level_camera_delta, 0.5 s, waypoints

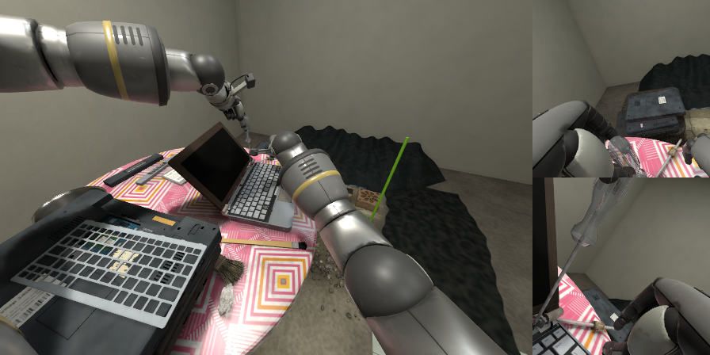R 19 321 542, -12 90 41, 4 -41 91, 7, tips 13 25 105, 13 53 106, 6 37 62, -8 34 55, -18 33 50. L -62 205 523, 35 93 14, 15 9 -98, 7, tips 8 -25 104, 13 -51 105, 5 -38 52, -9 -36 47, -18 -35 43. Camera 386, 0 61 79, 100 0 0

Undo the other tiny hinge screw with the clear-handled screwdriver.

R500501500499499500499t500501500i500500500m500500499l500500500 L499505501500485500493t503483494i503518493m500500500r501501500l501501501
